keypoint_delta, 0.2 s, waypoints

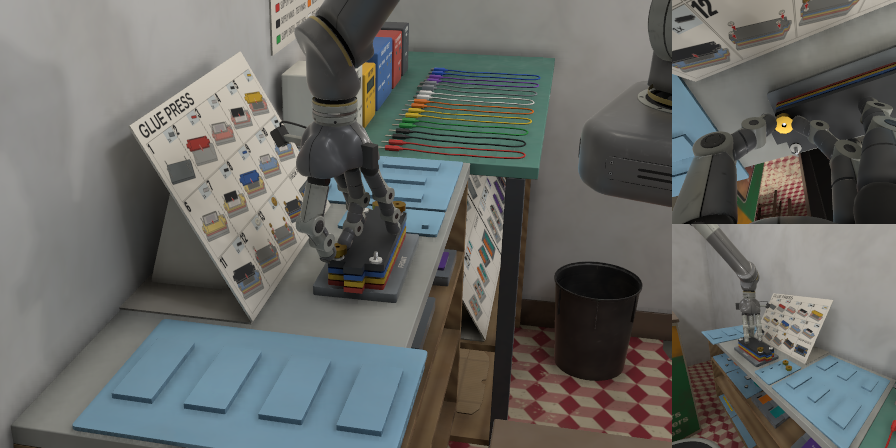R -4 538 1198, 0 100 1, 59 -1 81, 18, tips 0 -21 175, 30 98 175, 0 19 177, -30 99 175. Base. Camera 616, 0 39 92, 100 1 0

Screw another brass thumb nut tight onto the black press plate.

R501501499506500514493500486t500519492i500500500m500470486r500500500 B500500500
